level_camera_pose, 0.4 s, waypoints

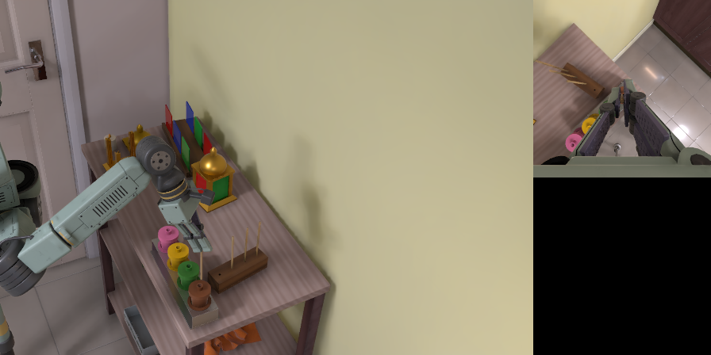R -62 1039 994, 41 90 -11, -28 1 -96, 4. Base. Camera 1288, 5 64 76, 100 -8 0
R485760499541590489472501404004 B500500500

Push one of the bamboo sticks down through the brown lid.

R484776498540591488472500404000
